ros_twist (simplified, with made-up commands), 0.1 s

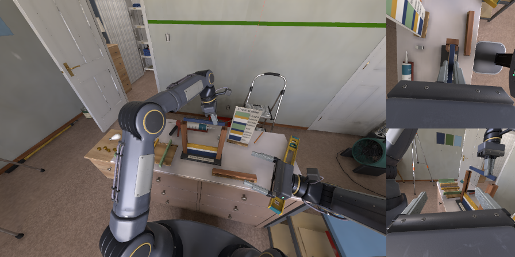R 338 -143 311, 29 95 -7, 94 -28 18, 110. L 573 8 316, 0 -33 -95, -100 0 0, 11. Base. Camera 54 16 739, 72 15 -68, 20 -98 0

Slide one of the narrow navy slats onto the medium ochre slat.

right_twist: {linear: {x: 0.000, y: 0.000, z: 0.000}, angular: {x: 0.00, y: 0.00, z: 0.00}}
right_gripper: {position: 0.110}
left_twist: {linear: {x: 0.000, y: 0.002, z: -0.057}, angular: {x: 0.00, y: 0.00, z: 0.00}}
left_gripper: {position: 0.000}
cmd_vel: {linear: {x: 0.000, y: 0.000}, angular: {z: 0.00}}
